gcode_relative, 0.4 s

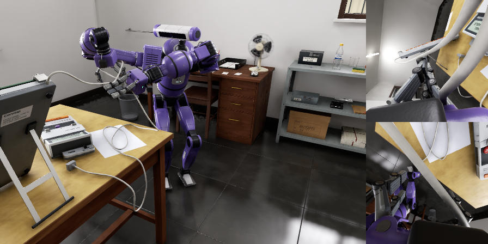R 423 -447 1009, -20 16 -97, -33 -94 -9, 108. L 703 -459 1046, 53 -84 -12, -46 -16 -87, 0. Camera 1815 -473 1376, -88 26 -40, 28 96 1

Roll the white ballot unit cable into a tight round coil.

T1 G91 G1 X37.4 Y-74.1 Z-7.3 A-12.9 B-6.9 C-2.7 S108.4
T2 G91 G1 X4.5 Y20.4 Z-0.7 A2.3 B-0.1 C9.8 S0.0
